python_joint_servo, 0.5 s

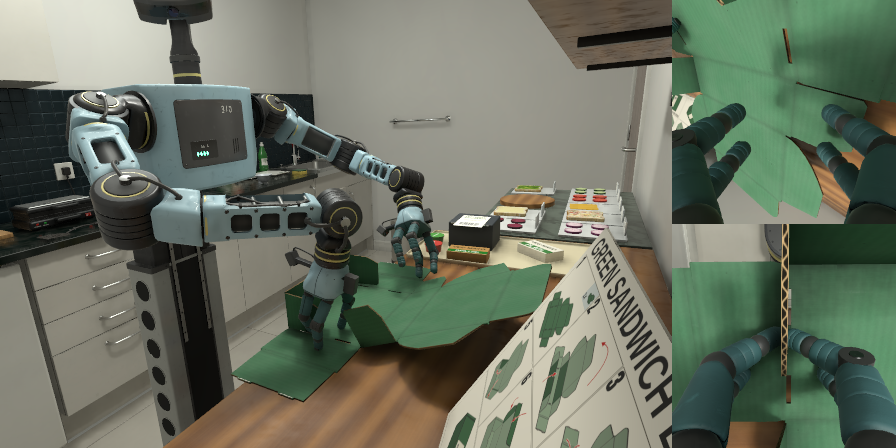R joints 59 27 -74 78 72 -94 -42, 469 -127 882, -21 0 -98, -1 100 0, 0, tips 20 -7 131, 19 7 129, -19 38 131, -19 -38 131. L joints 42 49 -58 94 82 -45 -67, 549 136 923, 36 -60 -72, 19 80 -57, 60, tips 18 38 131, 19 -39 131, -19 -38 131, -19 38 131. Torso joints 770. Base. Camera 860 -670 1247, -52 81 -25, 85 53 -6
right.servo_j([1.036, 0.472, -1.293, 1.364, 1.264, -1.633, -0.738])
right.gripper.move(0.000)
right.move_thumb(0.020, -0.007, 0.131)
right.move_index(0.019, 0.007, 0.129)
right.move_middle(-0.019, 0.038, 0.131)
right.move_ring(-0.019, -0.038, 0.131)
left.servo_j([0.734, 0.864, -1.009, 1.638, 1.434, -0.783, -1.166])
left.gripper.move(0.060)
left.move_thumb(0.018, 0.038, 0.131)
left.move_index(0.019, -0.039, 0.131)
left.move_middle(-0.019, -0.038, 0.131)
left.move_ring(-0.019, 0.038, 0.131)
torso.move(0.770)
base.move(0.000, 0.000, 0.000)

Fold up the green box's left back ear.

right.servo_j([1.032, 0.469, -1.297, 1.358, 1.259, -1.627, -0.739])
right.move_thumb(0.017, -0.001, 0.127)
right.move_index(0.019, -0.003, 0.127)
left.servo_j([0.599, 0.649, -0.705, 1.094, 2.114, -0.902, -2.087])
left.move_index(0.019, -0.038, 0.131)
left.move_ring(-0.019, 0.037, 0.131)
